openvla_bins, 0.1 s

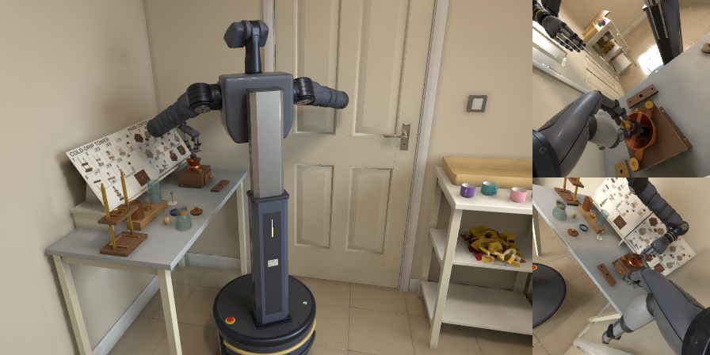R -28 -230 1953, 3 93 36, -99 6 -10, 96, tips 15 -12 123, 21 106 124, 4 106 125, -13 107 122, -28 104 102. L -411 -159 2038, 3 94 35, -97 -6 23, 10, tips 14 -33 124, 24 -58 125, 6 -58 125, -10 -43 56, -22 -41 51. Base. Camera 1541, -3 -93 -36

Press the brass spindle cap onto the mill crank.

128 128 128 128 128 128 255 128 128 128 128 128 128 128 128 128 128 128 128 128 128 128 128 129 129 128 128 128 0 128 128 128 128 128 128 128 128 128 128 128 128 128 128 128 128 128 128
